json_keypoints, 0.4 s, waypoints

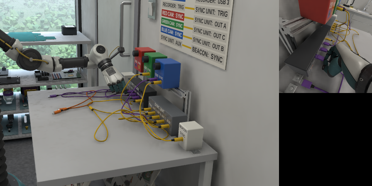R 595 -498 21, 37 -18 -91, -32 -95 6, 0, tips 17 40 105, 19 57 108, 7 44 69, -10 41 60, -22 40 55. Base. Camera -246 -1630 494, 60 73 -31, 78 -63 3
{"arm": {"points": [550.7, -477.0, 130.4, 598.0, -488.8, 20.3, 591.6, -507.7, 21.4], "thumb": [17.1, 39.8, 104.8], "index": [18.7, 56.8, 107.9], "middle": [6.7, 43.5, 68.8], "ring": [-10.0, 41.2, 60.1], "little": [-21.9, 40.2, 54.5]}, "base": [0.0, 0.0, 0.000]}

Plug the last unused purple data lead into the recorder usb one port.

{"arm": {"points": [552.6, -475.7, 131.2, 601.2, -484.0, 21.0, 592.7, -509.5, 22.4], "thumb": [17.7, 32.1, 106.6], "index": [17.7, 62.8, 106.9], "middle": [5.7, 43.9, 74.0], "ring": [-10.0, 40.0, 66.2], "little": [-21.5, 39.6, 58.7]}}
